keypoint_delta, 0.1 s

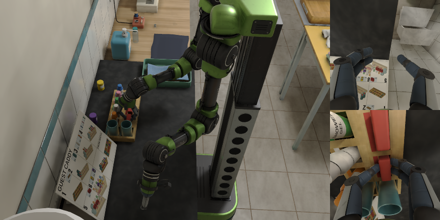R -168 1365 1178, 2 100 -3, 100 -3 -6, 19, tips 0 -18 145, 12 18 147, -12 18 147. L -58 1229 635, -18 98 2, -6 0 -100, 55, tips 0 37 145, 12 -35 147, -12 -35 147. Base. Camera 1416, 2 74 67, 100 -2 0

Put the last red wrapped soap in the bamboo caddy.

R500500500495500501505500500t500496500i500503500m500503500 L500500500500500496500500505t500500500i500500500m500500500 B500500500
